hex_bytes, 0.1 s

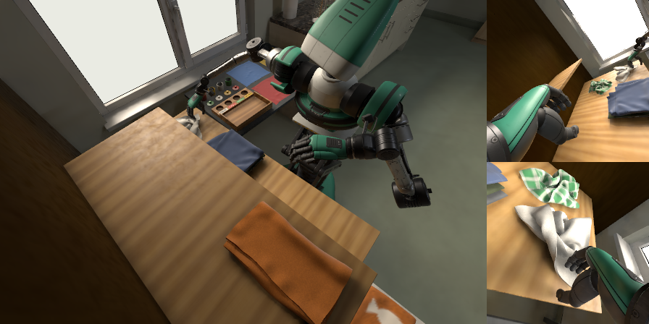R -333 929 1037, 3 100 1, -82 3 -57, 48, tips 15 16 124, 21 78 125, 4 78 125, -12 79 122, -28 81 109. L 149 553 406, -47 88 11, 85 48 -21, 41, tips 15 -19 124, 21 -75 125, 4 -75 125, -13 -76 122, -28 -78 109. Base. Camera 949, -5 81 58, 100 6 0

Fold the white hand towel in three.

7C87CA80A7DA7E77FD802800800800800800800800800800800800800800800800800800800800800800925800800800800800800800800800800800800800800800800800800
